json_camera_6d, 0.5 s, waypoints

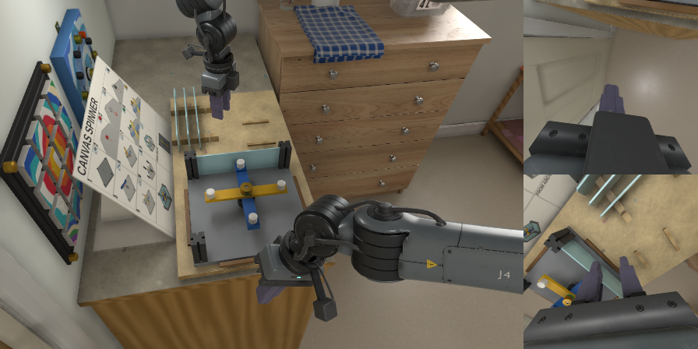R -105 -167 930, -4 67 74, 36 -68 64, 30. L 4 207 630, -40 66 64, 89 14 43, 0. Base. Camera 1572, 4 -67 -74
{"right": {"position": [-0.105, -0.167, 0.930], "rotation": [-0.933, -0.291, 0.211, 0.357, -0.684, 0.637], "gripper": 0.030}, "left": {"position": [0.004, 0.207, 0.630], "rotation": [-0.194, -0.740, 0.644, 0.895, 0.136, 0.426], "gripper": 0.000}, "base": [0.000, 0.000, 0.000]}

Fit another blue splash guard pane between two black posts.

{"right": {"position": [-0.135, -0.205, 0.963], "rotation": [-0.734, -0.525, 0.432, 0.678, -0.526, 0.512], "gripper": 0.035}, "left": {"position": [0.005, 0.207, 0.630], "rotation": [-0.194, -0.740, 0.644, 0.895, 0.136, 0.426], "gripper": 0.000}, "base": [0.000, 0.000, 0.000]}
